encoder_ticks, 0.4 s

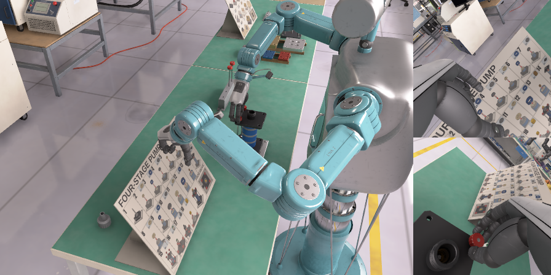R joints 103 32 -109 109 95 -37 -7, 422 -20 987, 0 -1 -100, 17 99 -1, 16, tips 15 31 124, 24 64 125, 6 61 124. L joints 65 70 -38 96 89 -76 2, 506 386 1108, -5 -13 -99, -94 34 0, 44, tips 15 -6 124, 15 -87 125, 6 -44 74. Torso joints 337. Base. Camera 190 1106 1783, 24 -75 -62, -95 -30 0
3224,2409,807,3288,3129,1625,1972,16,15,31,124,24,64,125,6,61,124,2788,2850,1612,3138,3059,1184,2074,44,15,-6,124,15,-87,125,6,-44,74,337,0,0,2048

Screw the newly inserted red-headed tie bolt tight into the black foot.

3250,2396,778,3409,2723,1542,2646,1,17,47,119,23,57,123,5,56,122,2786,2851,1612,3137,3060,1186,2073,44,15,-6,124,15,-87,125,6,-43,74,337,0,0,2048
